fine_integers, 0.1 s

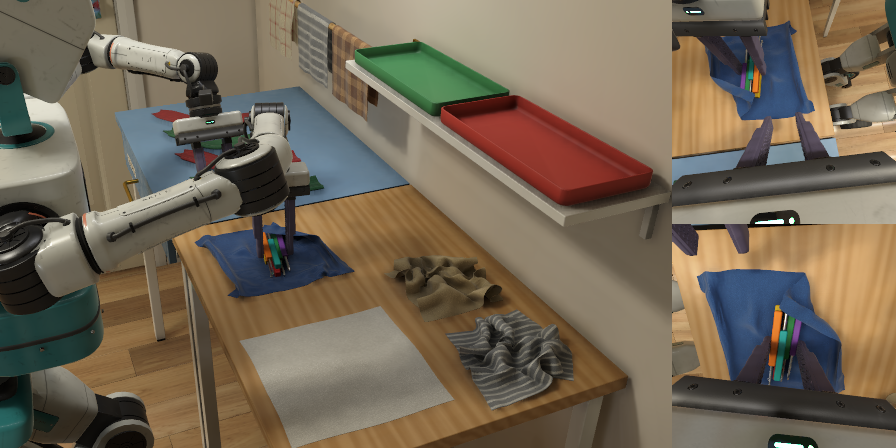R 468 28 800, 0 1 -100, 98 -18 0, 44. L 407 163 850, 0 -44 -90, -100 0 0, 40. Base. Camera 96 -1138 1554, 34 80 -50, 92 -39 0
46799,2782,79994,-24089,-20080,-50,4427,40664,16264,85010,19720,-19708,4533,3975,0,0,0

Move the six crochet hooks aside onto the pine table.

46721,2465,80186,-24091,-20083,-56,3833,40645,16244,84990,19721,-19707,4533,3975,-12,0,-4
